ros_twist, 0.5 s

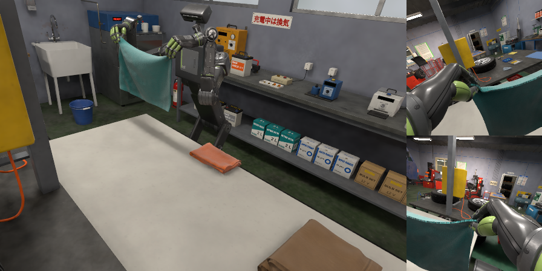R 439 -244 1298, 38 58 -72, 87 4 49, 0, tips 17 44 124, 22 55 127, 4 47 125, -12 47 122, -28 49 109. L 429 207 1303, 44 -42 -79, -86 4 -51, 0, tips 15 -47 121, 21 -55 125, 4 -55 124, -12 -50 122, -27 -52 109. Base. Camera 1216 1193 1549, -65 -59 -47, -70 71 8

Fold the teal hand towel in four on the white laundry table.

right_twist: {linear: {x: -0.020, y: 0.004, z: 0.004}, angular: {x: -0.09, y: 0.00, z: -0.14}}
right_gripper: {position: 0.000}
right_thumb: {thumb_x: 0.000, thumb_y: 0.000, thumb_z: 0.000}
right_index: {index_x: 0.000, index_y: 0.000, index_z: 0.000}
right_middle: {middle_x: 0.000, middle_y: 0.000, middle_z: 0.000}
right_ring: {ring_x: 0.000, ring_y: 0.000, ring_z: 0.000}
right_little: {little_x: 0.000, little_y: 0.000, little_z: 0.000}
left_twist: {linear: {x: -0.020, y: 0.033, z: -0.002}, angular: {x: 0.05, y: 0.00, z: 0.15}}
left_gripper: {position: 0.000}
left_thumb: {thumb_x: 0.000, thumb_y: 0.000, thumb_z: 0.000}
left_index: {index_x: 0.000, index_y: 0.000, index_z: 0.000}
left_middle: {middle_x: 0.000, middle_y: 0.000, middle_z: 0.000}
left_ring: {ring_x: 0.000, ring_y: 0.000, ring_z: 0.000}
left_little: {little_x: 0.000, little_y: 0.000, little_z: 0.000}
cmd_vel: {linear: {x: 0.000, y: 0.000}, angular: {z: 0.000}}
